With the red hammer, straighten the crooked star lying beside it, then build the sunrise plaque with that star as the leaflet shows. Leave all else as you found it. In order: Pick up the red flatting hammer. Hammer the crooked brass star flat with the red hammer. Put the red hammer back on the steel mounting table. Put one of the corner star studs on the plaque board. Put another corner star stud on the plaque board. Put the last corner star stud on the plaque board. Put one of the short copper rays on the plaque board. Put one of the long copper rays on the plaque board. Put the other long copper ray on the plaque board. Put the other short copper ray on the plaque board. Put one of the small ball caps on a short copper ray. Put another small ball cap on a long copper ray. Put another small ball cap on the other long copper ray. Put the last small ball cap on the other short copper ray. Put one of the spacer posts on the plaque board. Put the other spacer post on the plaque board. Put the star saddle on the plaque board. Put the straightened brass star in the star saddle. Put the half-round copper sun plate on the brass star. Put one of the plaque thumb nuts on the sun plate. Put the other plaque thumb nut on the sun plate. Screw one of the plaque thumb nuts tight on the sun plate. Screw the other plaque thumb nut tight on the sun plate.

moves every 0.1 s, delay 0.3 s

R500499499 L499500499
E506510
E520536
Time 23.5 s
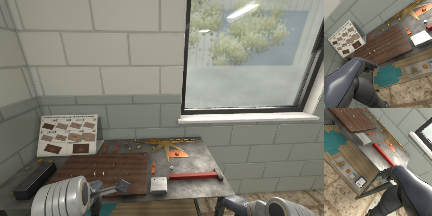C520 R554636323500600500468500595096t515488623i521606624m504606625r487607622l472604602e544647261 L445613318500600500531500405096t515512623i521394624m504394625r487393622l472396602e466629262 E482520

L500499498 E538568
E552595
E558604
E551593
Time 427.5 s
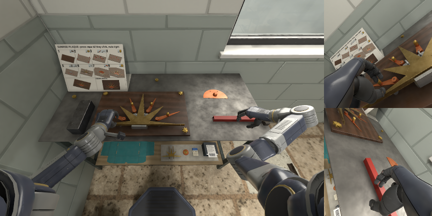C553 R612656341495600505432493573039t515520624i524574626m506574625r490540566l479540559e573616282 L434648339498592540501540408019t515470625i524436625m506436625r490460566l478461560e385606233 E500553

R525500499498495497500
R512500499
hold
hold
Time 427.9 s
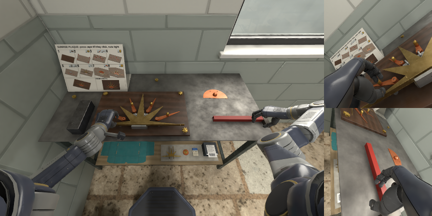C553 R630656341499600500424499564039t515520624i524574626m506574625r490540566l479540559e590601285 L434648339498592540501540408019t515470625i524436625m506436625r490460566l478461560e384606233 E500553

hold
hold
hold
R497500500 L498500499
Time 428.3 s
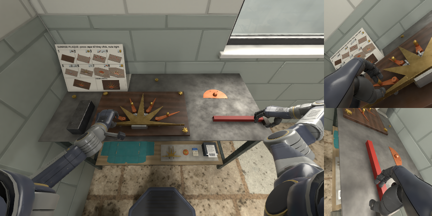C553 R631656341500600500423500564039t515520624i524574626m506574625r490540566l479540559e591601285 L434648339498592540501540408019t515470625i524436625m506436625r490460566l478461560e385606233 E500553

hold
R498499499
hold
hold
L500500499 B501500501
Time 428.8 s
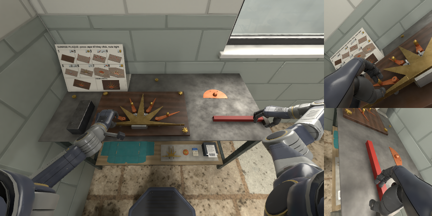C553 R630657341500600500423500564039t515520624i524574626m506574625r490540566l479540559e591601285 L433648339498592540501540408019t515470625i524436625m506436625r490460566l478461560e385606233 E500553

B507501508
B519502521
R499499502500500500500 B532503536
B541505546
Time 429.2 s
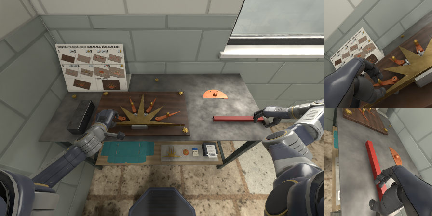C553 R630656341500600500424500564039t515520624i524574626m506574625r490540566l479540559e590601286 L433648340498592540501540408019t515470625i524436625m506436625r490460566l478461560e384606234 E500553

B546506552
B547506553
B543505549
B534504540
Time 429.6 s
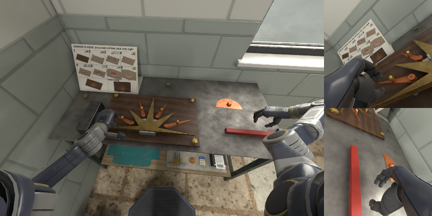C553 R630657341499600500424500564039t515520624i524574626m506574625r490540566l479540559e590601285 L433648339498592540501540408019t515470625i524436625m506436625r490460566l478461560e384606233 E500553

R500498495 B523502527
B510501512
hold
hold
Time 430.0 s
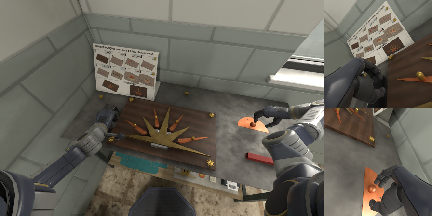C553 R630656340500600499423500564039t515520624i524574626m506574625r490540566l479540559e591601283 L434648338498592539501539408019t515470625i524436625m506436625r490460566l478461560e385605231 E500553

hold
hold
hold
hold
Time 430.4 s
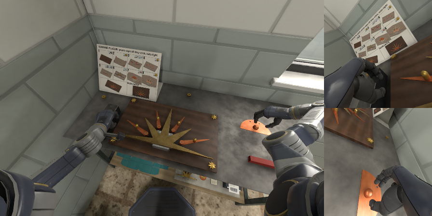C553 R630656341500600500424499564039t515520624i524574626m506574625r490540566l479540559e591601286 L433647339498592540501540408019t515470625i524436625m506436625r490460566l478461560e384606234 E500553

R499499498
hold
hold
R498506500
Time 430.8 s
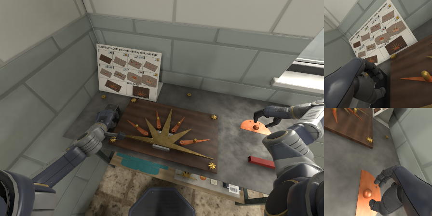C553 R630656341500600500424500564039t515520624i524574626m506574625r490540566l479540559e591601285 L433648339498592540501540408019t515470625i524436625m506436625r490460566l478461560e385606233 E500553

R497513500
R497517500500499500500
R499517499
R499515499
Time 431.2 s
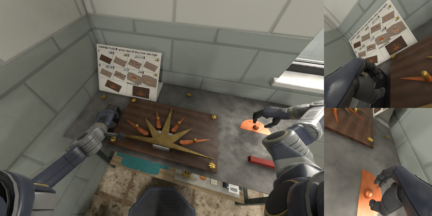C553 R630659341500600500424500564039t515520624i524574626m506574625r490540566l479540559e591601285 L433648339498592540501540408019t515470625i524436625m506436625r490460566l478461560e385606233 E500553

R499512499
R499506499
hold
hold
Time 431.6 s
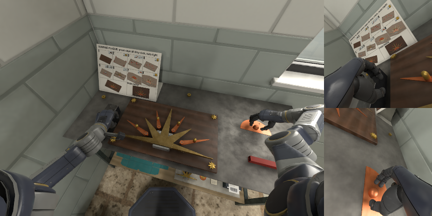C553 R629666341499600500423500564039t515520624i524574626m506574625r490540566l479540559e592600284 L433648339498592540501540408019t515470625i524436625m506436625r490460566l478461560e385606233 E500553

Rt500504500i500495500m500496500
Rm500495500
Rt500504500i500494500m500495500
Rt500504500i500494499m500495500
Ri500494499m500495500
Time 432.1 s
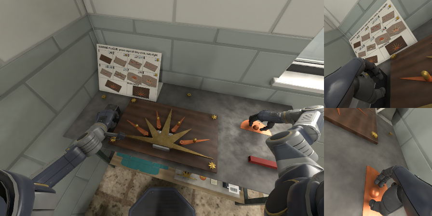C553 R629667341499600500423499564036t515522624i524573626m506572625r490540566l479540559e593600284 L433648339498592540501540408019t515470625i524436625m506436625r490460566l478461560e385606233 E500553

Rt500503500i500494500m500495500
Rt500503500m500495500
Rt500504500i500502500m500495500
Rt500505499i500497499m500498499
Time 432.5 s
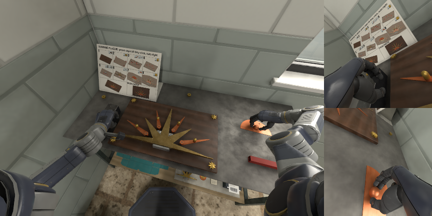C553 R629667341500600500423500564025t515525624i524566625m506565625r490540566l479540559e593600284 L433648339498592540501540408019t515470625i524436625m506436625r490460566l478461560e385606233 E500553

Rt501517495i499491497m500493496r500501498l500500498
Rt503527491i498485496m499488494r500500497
R500499499t503530489i497485495m499486494r500500497l501500497
R499489499i497484495m499486494r500500497
R497477499r500500497l501501498
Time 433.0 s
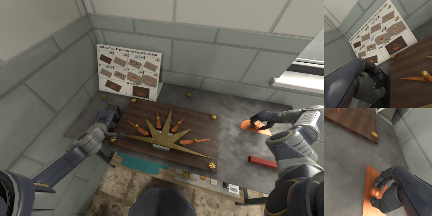C553 R629667341500600500423500564020t515528624i524564625m506562625r490540564l479540558e593600284 L433648339498592540501540408019t515470625i524436625m506436625r490460566l478461560e385606233 E500553

R487464498t504529489i498483494r500500497l500500498
R476456496t503526491i498484495m501488495r500500497l500500498
R467452493t504529489i497483494m501487494l500500498
R463451493m500487494r500501497l500501498
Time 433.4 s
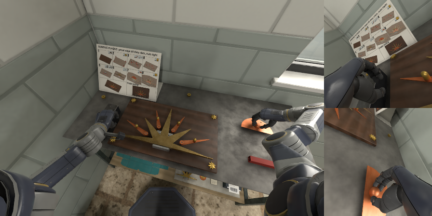C553 R627658341500600500423500564019t515529624i524564625m505561625r490540561l479540555e587604285 L433648339498592540501540408019t515470625i524436625m506436625r490460566l478461560e384606233 E500553

R466460494l500501498
R475470495e489507499
R480475496r500501499l500501499e505509485
R480476496500499500500e516509475
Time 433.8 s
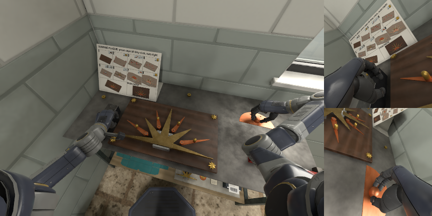C553 R613639338500600500423500564019t515528624i524564626m506561625r490541558l479541552e576612286 L433648339498592540501540408019t515470625i524436625m506436625r490460566l478461560e385606233 E500553

R472473494e519509471
R460466493t503529489r499501499e518507472
R448468490e511507477
R443475490e504507481
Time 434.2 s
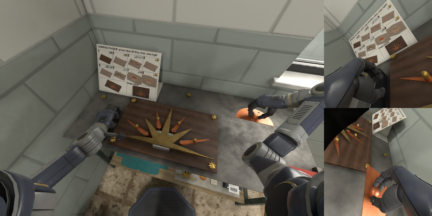C553 R603629337501600500422501563019t515528624i523564626m505561625r490542557l478542551e580616276 L433648339498592540501540408019t515470625i524436625m506436625r490460566l478461560e384606233 E500553

R441485490500499501500e502507482
R440493489e502506481
R439498489e504505482
R439499489e507502485
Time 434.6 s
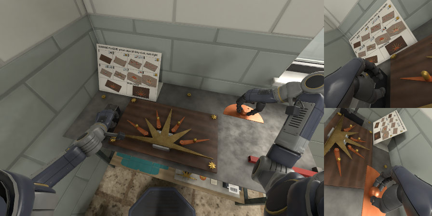C553 R580618333501600500422501562019t515528624i523564626m505561625r490542556l478542551e584619267 L433648339498592540501540408019t515470625i524436625m506436625r490460566l478461560e385606233 E500553

R439499489500500502500e501502493
R439500489e490505502
R439505490500499501500e483509504
R441511490e480510502
